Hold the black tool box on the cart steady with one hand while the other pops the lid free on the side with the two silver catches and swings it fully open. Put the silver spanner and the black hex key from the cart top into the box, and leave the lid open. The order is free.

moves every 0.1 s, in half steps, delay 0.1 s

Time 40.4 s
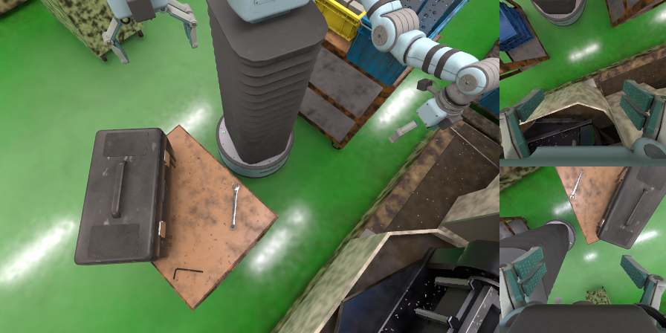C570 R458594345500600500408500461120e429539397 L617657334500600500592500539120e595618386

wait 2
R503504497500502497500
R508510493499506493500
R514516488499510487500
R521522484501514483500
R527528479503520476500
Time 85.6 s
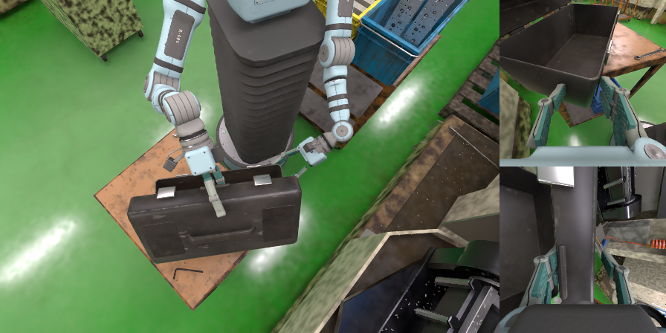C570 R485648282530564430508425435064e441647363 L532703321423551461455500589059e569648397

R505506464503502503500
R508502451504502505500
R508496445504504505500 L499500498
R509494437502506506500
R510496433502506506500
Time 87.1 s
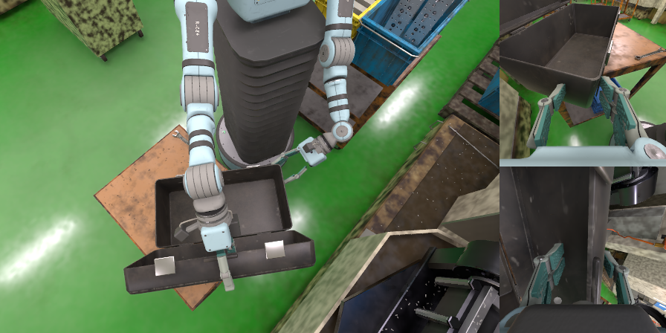C570 R490653243517570430509429431064e472626342 L532703321423551461455500589059e569648397

R499504493
R497502497499500498500
hold
hold
R495482512500500500503 L508492506500500500521
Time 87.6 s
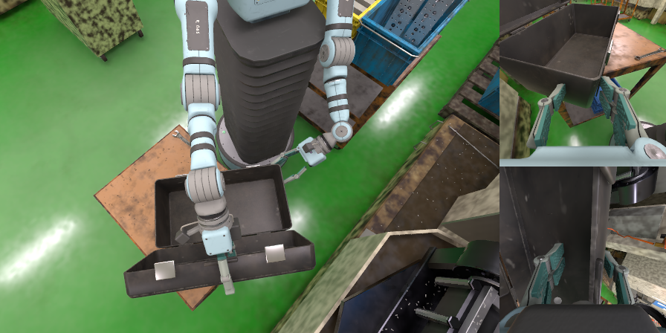C570 R491654242516569430509428431064e473624341 L531703321423551461455500589059e569648397

R494464526500500500506 L520484511500500500522
R492450539 L533472519
R491446542 L541462523500502500515
R487448549499502498500 L546456526
R481460554499506496497 L549454526
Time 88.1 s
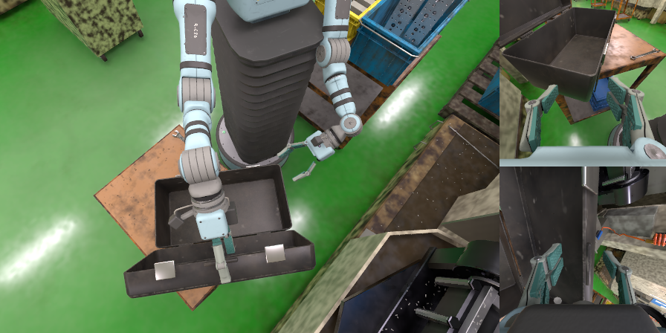C570 R488644250516569429509427432070e470630344 L538697324424552462455500589083e569654403

R467490569498512491500 L549454526
R453520583498518489497 L547456523
R445544598499520487500 L538462520
R441558606501522486500 L530470516498500501503
R444566609505522488500 L518482511
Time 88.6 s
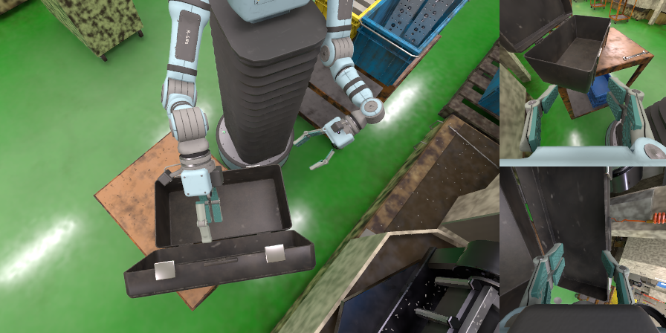C570 R478646270512565425493425434065e454644354 L550686330424552462455500589083e574658409

R447570612509522489497
R448574614515522493500
R450576610520522496500
R451580609526522496500
R454584609531522497493
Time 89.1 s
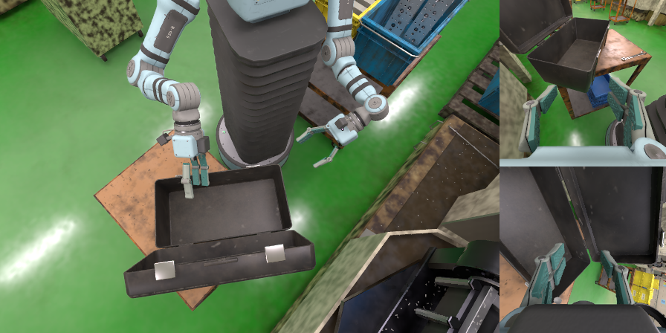C570 R465664299502570429475432431062e427648376 L551685331423551461455500589086e575659410

R455588607537520497500
R458588605540520497493
R458592608544522496500
R460590606546522495493
R460590609547522493500
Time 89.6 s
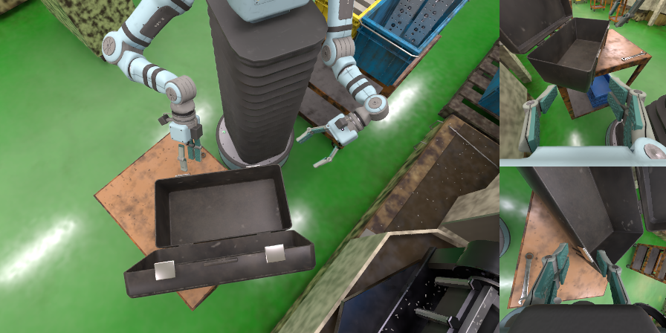C570 R455686326495589454459456420047e412640389 L551685331423551461455500589086e575659410

R461588608549522492493
R461586608549524489500
R464578602543524489494
R471568586536520490500
R477560565528516492500
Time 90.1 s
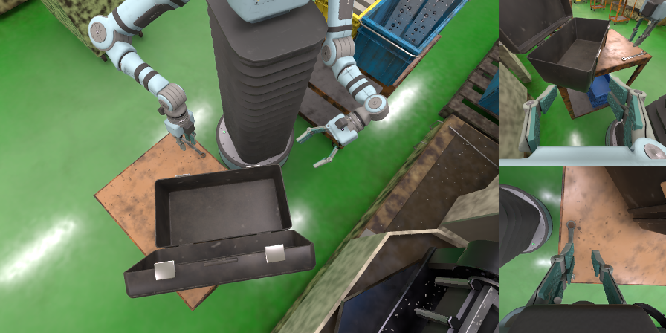C570 R445708352497600491441491420030e406633396 L551685331423551461455500589086e575659410

R488548535
R496540514
R501524502
hold
hold
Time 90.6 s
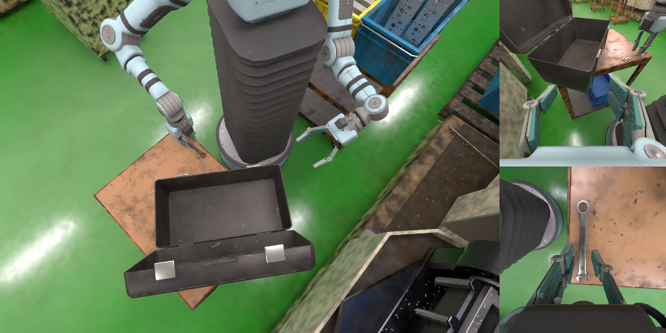C570 R443718358500600499437500422030e409639403 L551685331423551461455500589086e575659410

hold
R497512503500502500500
R495522504
R495526504
R498522504
R500520503
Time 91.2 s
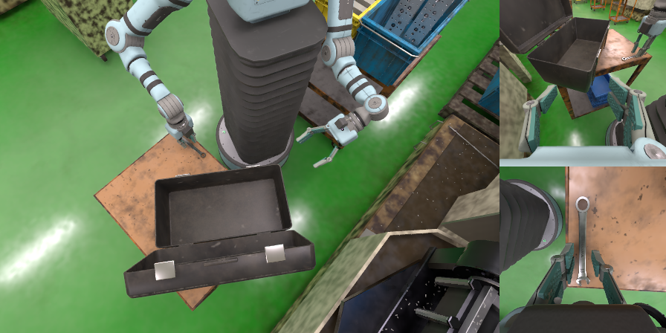C570 R443721358500600500436500423030e411642405 L551685331423551461455500589086e575659410

R500516500
R500508500
R500506500500502500470
L499500498
R499506498500500500500
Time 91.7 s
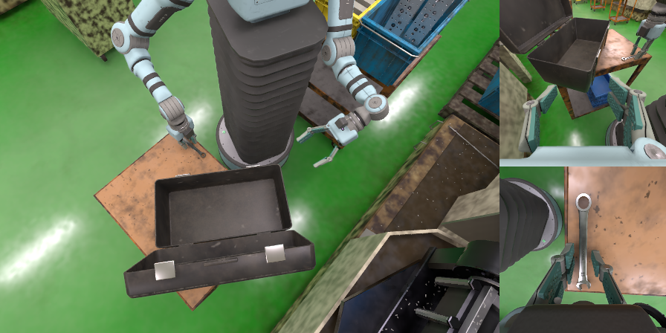C570 R443724359500600500436500423029e413645406 L552685331423551461455500589086e575659410

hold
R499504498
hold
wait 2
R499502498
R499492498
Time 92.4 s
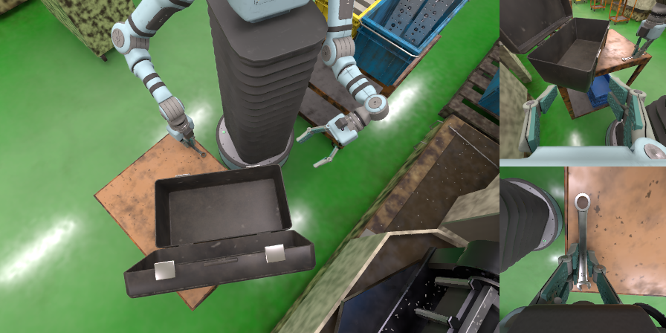C570 R443724359500600500436500423013e413645406 L551685331423551461455500589086e575659410

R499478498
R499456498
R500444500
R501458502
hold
